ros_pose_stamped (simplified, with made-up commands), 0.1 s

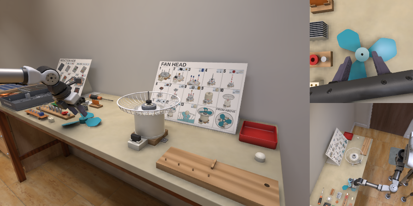R 735 379 854, 50 7 -87, 15 -99 0, 50. Base. Camera 314 -320 1140, 79 52 -32, 54 -84 -3
pose: {position: {x: 0.7350, y: 0.3789, z: 0.8539}, orientation: {x: -0.963, y: -0.070, z: -0.259, w: 0.019}}
gripper: {position: 0.0503}
base: {forward: 0.0000, left: 0.0000, turn_left: 0.000}

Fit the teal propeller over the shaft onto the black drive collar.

pose: {position: {x: 0.7356, y: 0.3786, z: 0.8483}, orientation: {x: -0.963, y: -0.071, z: -0.259, w: 0.020}}
base: {forward: 0.0001, left: -0.0001, turn_left: 0.000}
